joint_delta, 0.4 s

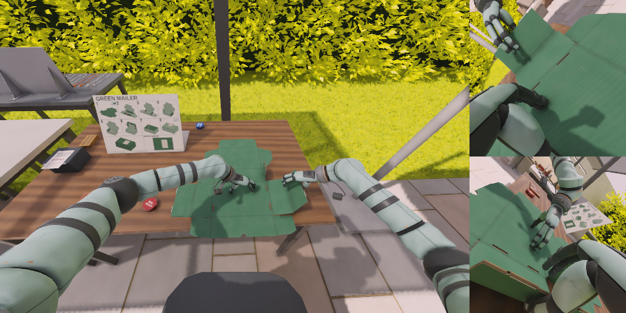R joints 24 50 -22 91 115 -72 -40, 463 -233 72, 8 23 -97, 30 92 24, 43, tips 13 12 104, 18 68 105, 3 68 105. L joints 62 25 -73 70 100 -48 -25, 479 -33 13, 1 -3 -100, -13 99 -3, 81, tips 13 9 102, 18 -88 105, 3 -90 105. Torso joints 291. Base. Head 0 42. Camera 112 -1 620, 69 0 -72, 0 -100 0

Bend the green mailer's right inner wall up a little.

R512490485516476514528488t501503500i500499500m500500500 L495488497477503498488490t500496501i500498500m499502502 B500500500 E499500
